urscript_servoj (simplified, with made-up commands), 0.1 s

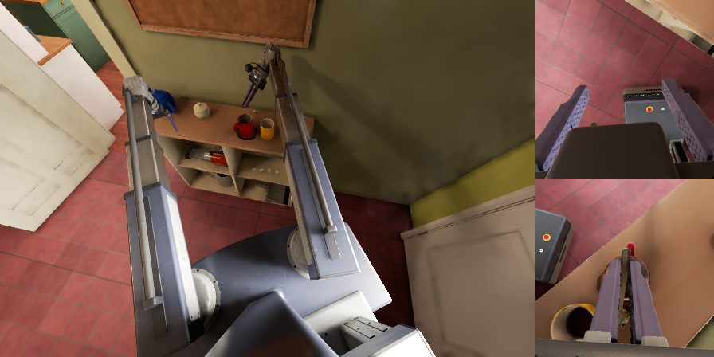R joints 13 182 182 35 -104 71, 770 -195 1119, -11 60 -79, 98 19 1, 8. L joints 2 147 178 0 -90 0, 775 200 1070, 0 0 -100, 3 -100 0, 80. Torso joints 820. Camera 22 -24 1752, 45 -17 -88, -36 -93 0
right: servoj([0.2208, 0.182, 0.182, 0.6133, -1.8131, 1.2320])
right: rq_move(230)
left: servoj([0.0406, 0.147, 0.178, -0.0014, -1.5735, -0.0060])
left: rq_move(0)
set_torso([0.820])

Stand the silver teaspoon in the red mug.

right: servoj([0.2132, 0.184, 0.184, 0.7657, -1.8429, 1.2911])
right: rq_move(255)
